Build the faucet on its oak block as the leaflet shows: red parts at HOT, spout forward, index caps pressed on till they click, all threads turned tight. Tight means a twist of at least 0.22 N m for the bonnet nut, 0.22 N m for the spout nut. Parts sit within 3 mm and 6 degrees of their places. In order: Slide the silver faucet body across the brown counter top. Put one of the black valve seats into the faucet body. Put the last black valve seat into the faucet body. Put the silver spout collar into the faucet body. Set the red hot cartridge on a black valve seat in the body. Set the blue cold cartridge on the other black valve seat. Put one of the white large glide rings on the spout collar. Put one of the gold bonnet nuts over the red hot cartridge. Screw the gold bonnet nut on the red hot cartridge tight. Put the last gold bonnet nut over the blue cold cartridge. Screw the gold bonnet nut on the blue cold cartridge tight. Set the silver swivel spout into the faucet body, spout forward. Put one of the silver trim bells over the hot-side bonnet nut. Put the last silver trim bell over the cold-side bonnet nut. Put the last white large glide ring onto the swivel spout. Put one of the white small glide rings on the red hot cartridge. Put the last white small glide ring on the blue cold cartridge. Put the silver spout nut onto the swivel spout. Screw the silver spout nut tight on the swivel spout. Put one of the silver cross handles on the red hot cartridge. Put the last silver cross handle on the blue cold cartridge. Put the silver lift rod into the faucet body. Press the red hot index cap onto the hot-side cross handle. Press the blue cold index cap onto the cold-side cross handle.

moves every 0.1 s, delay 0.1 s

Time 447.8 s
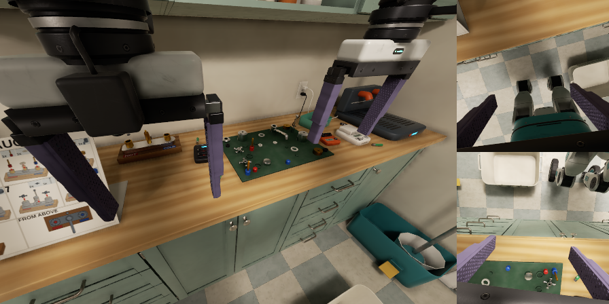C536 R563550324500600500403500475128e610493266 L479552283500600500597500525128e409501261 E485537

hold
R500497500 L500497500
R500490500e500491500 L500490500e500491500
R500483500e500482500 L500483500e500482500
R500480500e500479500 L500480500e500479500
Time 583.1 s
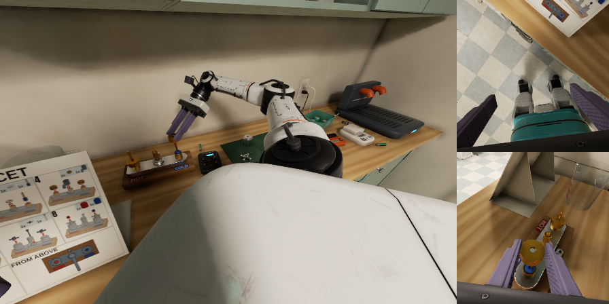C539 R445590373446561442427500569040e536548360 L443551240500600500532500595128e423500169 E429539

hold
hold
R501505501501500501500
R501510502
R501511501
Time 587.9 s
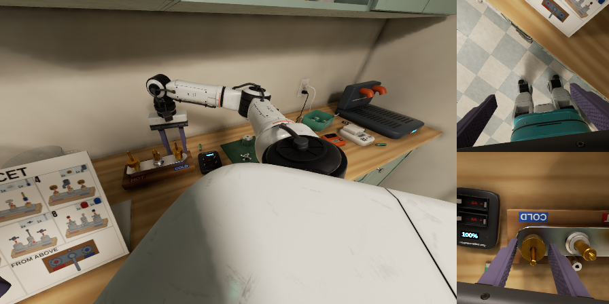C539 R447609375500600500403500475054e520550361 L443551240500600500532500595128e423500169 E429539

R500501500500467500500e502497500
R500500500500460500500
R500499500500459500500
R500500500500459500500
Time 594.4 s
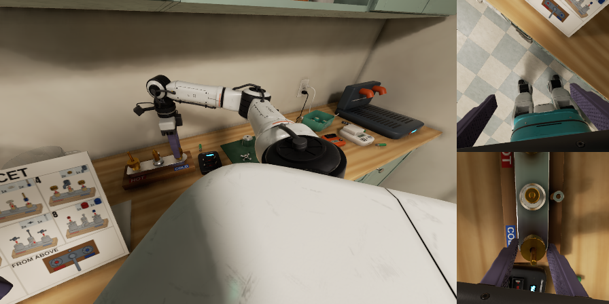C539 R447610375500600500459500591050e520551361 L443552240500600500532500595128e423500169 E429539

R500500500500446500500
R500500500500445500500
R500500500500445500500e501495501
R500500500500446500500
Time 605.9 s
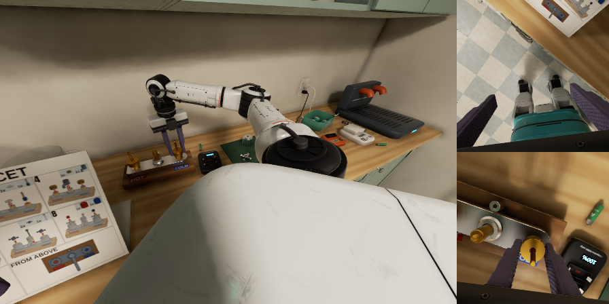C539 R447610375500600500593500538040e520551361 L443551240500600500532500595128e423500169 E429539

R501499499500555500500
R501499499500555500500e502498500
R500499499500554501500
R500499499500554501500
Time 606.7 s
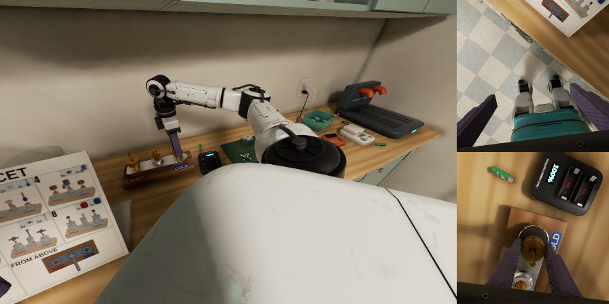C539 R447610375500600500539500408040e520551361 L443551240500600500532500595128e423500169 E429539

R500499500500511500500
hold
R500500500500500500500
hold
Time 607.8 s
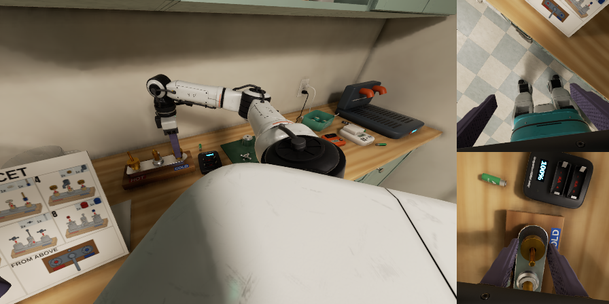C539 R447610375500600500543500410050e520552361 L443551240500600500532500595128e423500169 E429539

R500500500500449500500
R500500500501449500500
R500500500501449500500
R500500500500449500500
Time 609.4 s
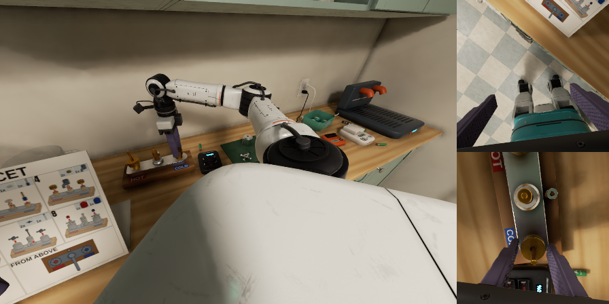C539 R447609375500600500490500599040e520549361 L443551240500600500532500595128e423500169 E429539

hold
hold
hold
R500500500500521500500
R500500500500542500500
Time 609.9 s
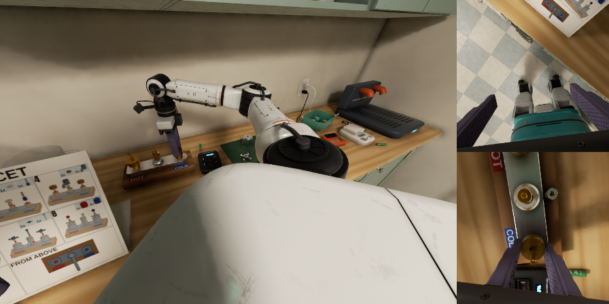C539 R447609375500600500490500599040e520549361 L443551240500600500532500595128e423500169 E429539

R500500500500549500500
R500500500500549500500
R500500500500549500500
R500500500500549500500
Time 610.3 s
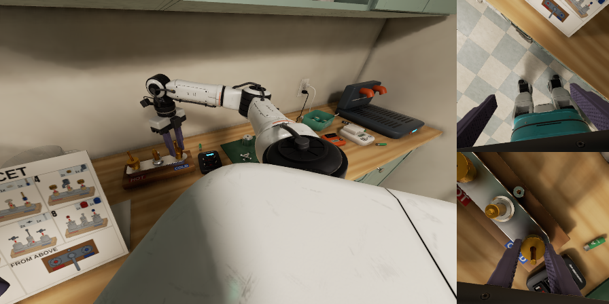C539 R447609375500600500563500578040e520550361 L443551240500600500532500595128e423500169 E429539

R500500500500549500500
R500500501500549500500
R500500501500549500500
R500500501500549500500
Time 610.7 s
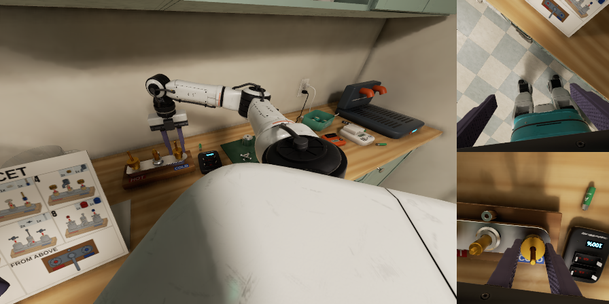C539 R447609375500600500597500524040e520551361 L443551240500600500532500595128e423500169 E429539

R500500501500549500500
R500500501500550500500
R500500499500550501500e504498500
R500500499500547500500
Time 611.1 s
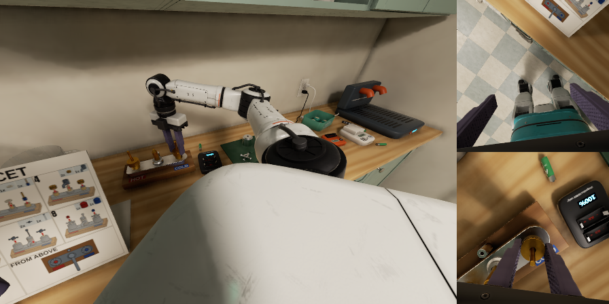C539 R447609375500600500588500452039e520551361 L443551240500600500532500595128e423500169 E429539

R500500500500530500500
R501500501500512500500
hold
hold
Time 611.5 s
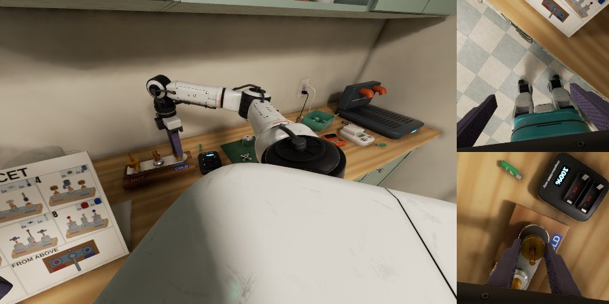C539 R447610375500600500559500419040e520551361 L443552240500600500532500595128e423500169 E429539

R500500500500513500500
R500500500500523500500
R500500500500517500500
hold
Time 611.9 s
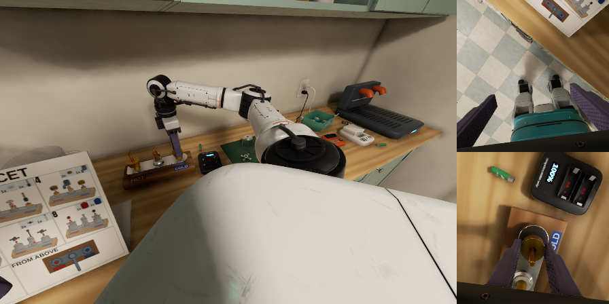C539 R447610375500600500544500410040e520551361 L443552240500600500532500595128e423500169 E429539

hold
R500500500500502500511
hold
hold
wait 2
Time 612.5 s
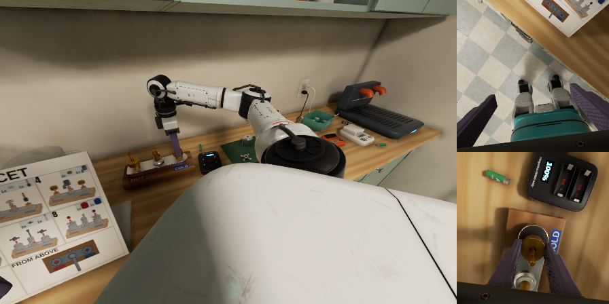C539 R447610375500600500541500409040e520552361 L443552240500600500532500595128e423500169 E429539

hold
R500498500
R500487500
R500475500
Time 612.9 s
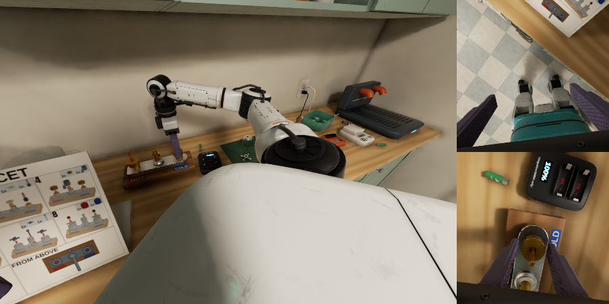C539 R447609375500600500539500408050e520551361 L443552240500600500532500595128e423500169 E429539

R500466500
R502462502500499500500
R512464511501496500500
R524470522502491500500
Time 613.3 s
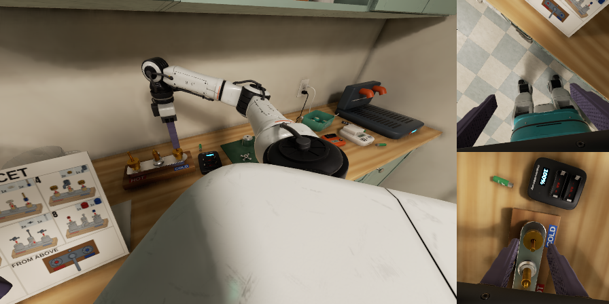C539 R447596375499600500540500408050e519548361 L443552240500600500532500595128e423500169 E429539

R535480533504487500500
R542490539505485500500
R545495541505484500500
R545497542505483500500
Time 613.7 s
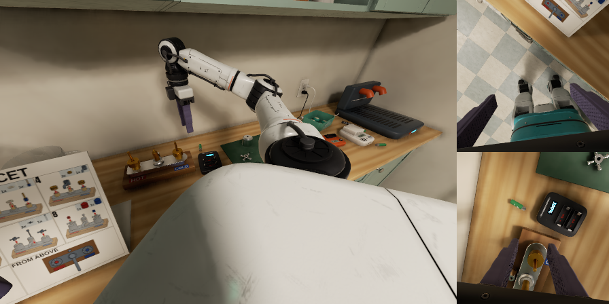C539 R461586388498600505555505417050e529545361 L443552240500600500532500595128e423500169 E429539

R545498542505483500500
R546498542505483500500
R547499540506483499500
R549500538506483499500
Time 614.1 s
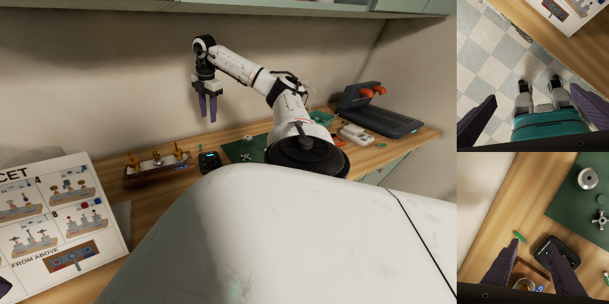C539 R482585407496599511575511434050e543543359 L443552240500600500532500595128e423500169 E429539

R551501535506483498500e527499492
R552502533507483498500e526499491
R553504530507483498500e527499489
R555506526506482498500
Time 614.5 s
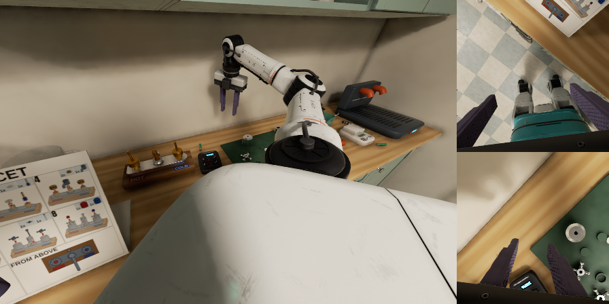C539 R504585423494598519589514457050e554542355 L443551240500600500532500595128e423500169 E429539

R556508523506482497500
R557509520507483497500
R557511516507484497500
R558512513507484497500e524503485
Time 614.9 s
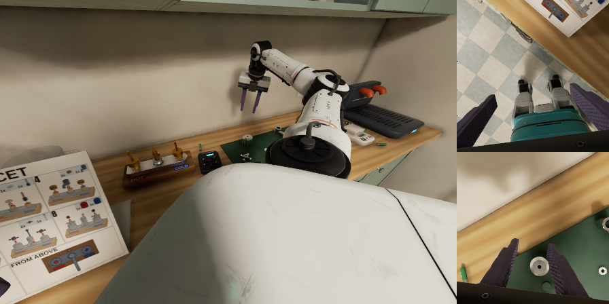C539 R532589434491596527598513486050e568540348 L443551240500600500532500595128e423500169 E429539

R558514511506484496500e520507485
R557517510506485496500e517507486
R553521509506486496500e513508490
R547524507505487496500e510509492
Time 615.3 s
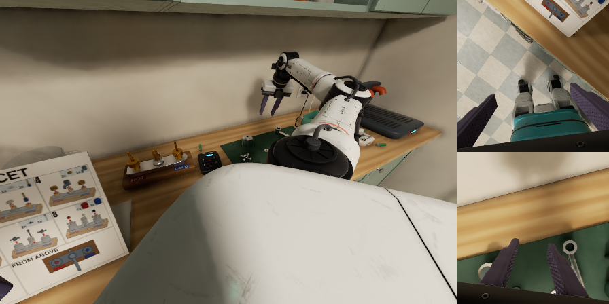C539 R554596438489594532599508508050e574543343 L443552240500600500532500595128e423500169 E429539

R537528506504490497500e505512495 Le500501500
R527531505504493497500
R514529503502496498500
R506522501501498499500
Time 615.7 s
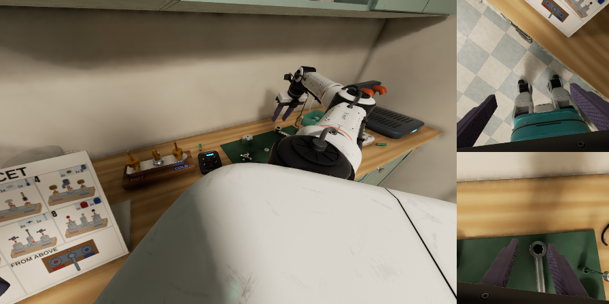C539 R571608441488592537597503524050e577548341 L443551240500600500532500595128e423500169 E429539

R501512501
R501504500
hold
hold
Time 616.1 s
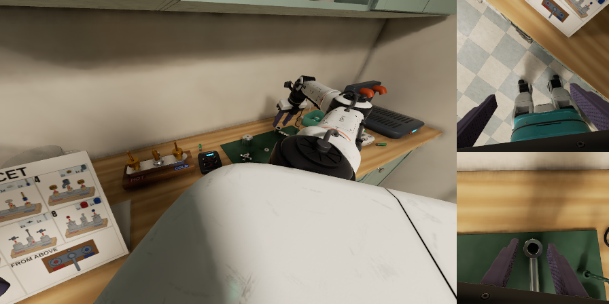C539 R573614441488592537597502526050e577550341 L443551240500600500532500595128e423500169 E429539

R500510500
R500520501
R500522502
R499518501
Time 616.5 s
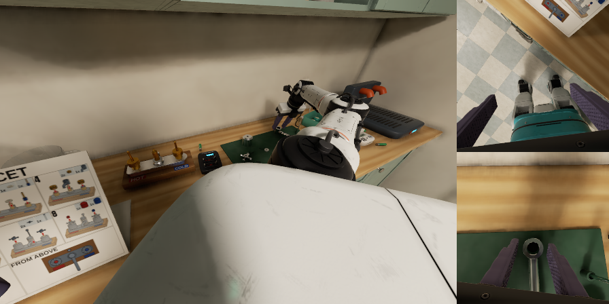C539 R573619442488592537597502526050e576551342 L443551240500600500532500595128e423500169 E429539

R500510500500501499500
hold
hold
R500500500500500500460
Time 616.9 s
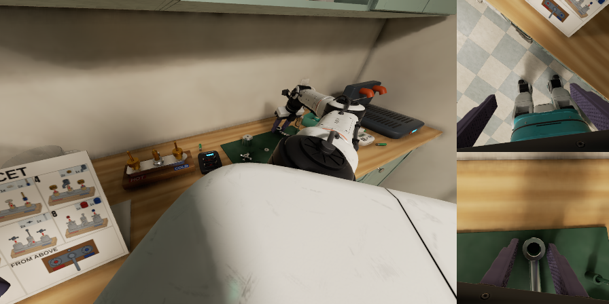C539 R573623442489592537597501525050e575553342 L443551240500600500532500595128e423500169 E429539

R500500500500500500460
R500500500500500500460
hold
hold
R500500500500500500465
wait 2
R500488500
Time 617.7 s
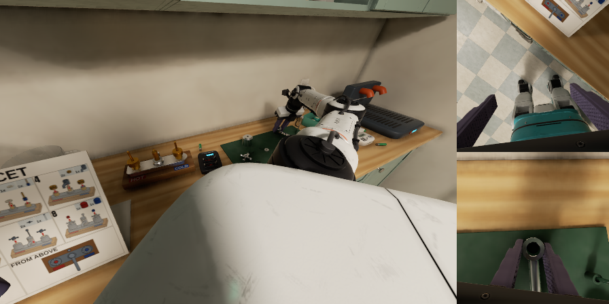C539 R573623442489592538597501525035e575553342 L443551240500600500532500595128e423500169 E429539

R499476499
R496465498e504489499
R491460496e506488497
R480463491499500500500e508486493
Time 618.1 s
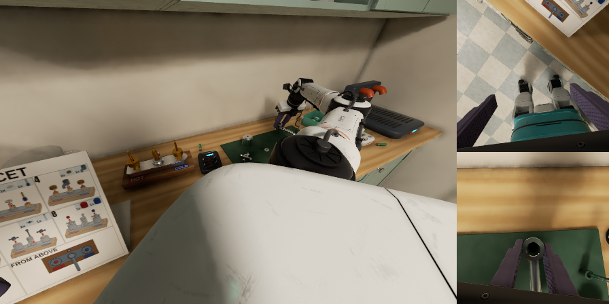C539 R572612441489592538597501525035e577548340 L443552240500600500532500595128e423500169 E429539

R470469486e509489492
R459476481
R453482478499500500500
R449487477498500500500
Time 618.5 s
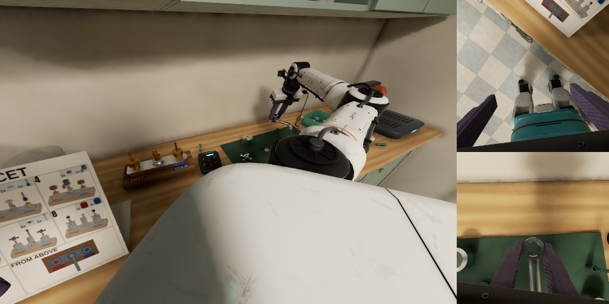C539 R560600436490592537597501525035e581544337 L443551240500600500532500595128e423500169 E429539

R447490476
R446491476e497498503
R447492475498500500500e493499507
R447492475e489498511
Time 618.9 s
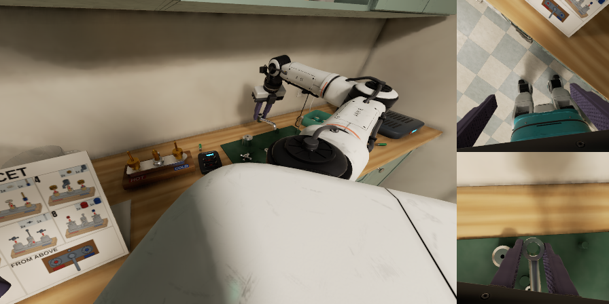C539 R534594424490593536597501524035e580541338 L443551240500600500532500595128e423500169 E429539

R447493476498500500500e485497514
R448492476498500500500e481499517
R448492475e479502518
R448493475499500500500
